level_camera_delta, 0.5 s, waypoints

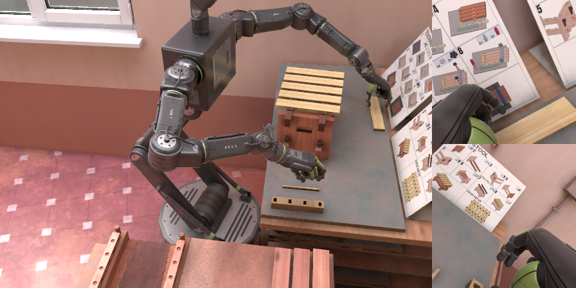R 260 1032 1023, 34 94 -5, 93 -34 -12, 35, tips 15 22 124, 24 72 125, 7 72 125, -10 40 66, -22 39 59. L 631 1120 1528, -3 98 -20, -99 0 14, 36, tips 15 -12 124, 17 -83 126, 7 -43 69, -10 -41 62, -21 -40 56. Base. Camera 1972, -3 65 76, 100 4 0

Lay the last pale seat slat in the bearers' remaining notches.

R500500500500500500500t500500500i500500500r500500500l500500499 L499538500500500500502t500502500i498501500m500500505r500500504l500500503 B500500500
